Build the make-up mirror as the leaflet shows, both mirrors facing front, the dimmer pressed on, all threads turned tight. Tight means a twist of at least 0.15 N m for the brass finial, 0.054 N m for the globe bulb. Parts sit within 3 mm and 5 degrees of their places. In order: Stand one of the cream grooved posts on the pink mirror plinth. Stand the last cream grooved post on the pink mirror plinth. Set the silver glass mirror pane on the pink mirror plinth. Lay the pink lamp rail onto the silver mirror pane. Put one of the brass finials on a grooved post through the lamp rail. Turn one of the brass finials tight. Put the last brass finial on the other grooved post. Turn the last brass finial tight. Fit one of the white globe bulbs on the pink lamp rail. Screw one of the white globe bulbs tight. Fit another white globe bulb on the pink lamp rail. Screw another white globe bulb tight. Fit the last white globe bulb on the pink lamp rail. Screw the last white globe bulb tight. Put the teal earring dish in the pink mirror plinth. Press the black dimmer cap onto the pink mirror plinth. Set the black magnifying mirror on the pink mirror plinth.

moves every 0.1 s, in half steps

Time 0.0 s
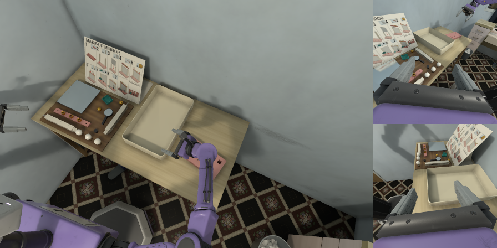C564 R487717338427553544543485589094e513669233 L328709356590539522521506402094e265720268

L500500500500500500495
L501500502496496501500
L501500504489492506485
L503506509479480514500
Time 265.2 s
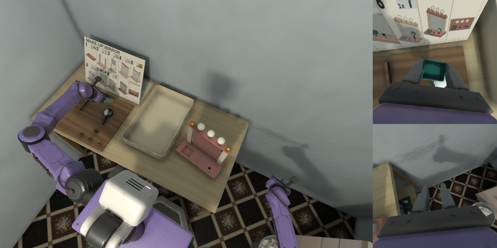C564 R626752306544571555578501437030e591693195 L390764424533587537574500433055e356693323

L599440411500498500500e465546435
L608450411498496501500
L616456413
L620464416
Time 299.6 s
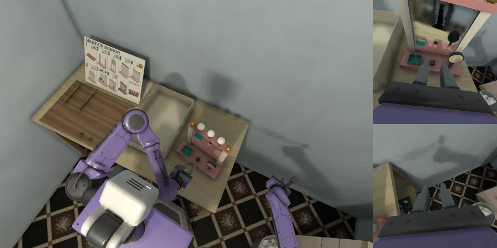C564 R626752306544571555578501437030e591693195 L517752320551550570581500441030e457672339

done
